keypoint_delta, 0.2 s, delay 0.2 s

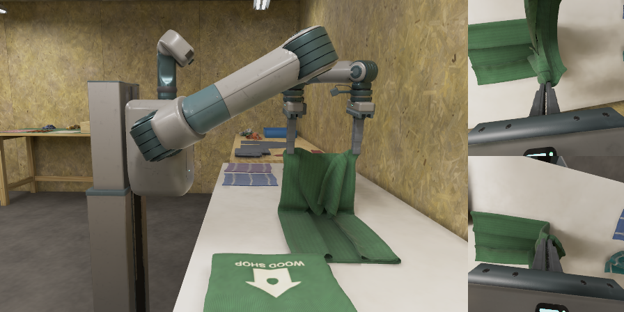R 192 163 1140, 0 99 10, 1 -10 99, 4. L 414 162 1134, 1 100 10, 2 -10 99, 4. Base. Camera 1206, 0 16 99, 100 0 0

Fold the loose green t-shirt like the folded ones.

R499500539500499505500500496 L499500539499501497499500506 B502469500
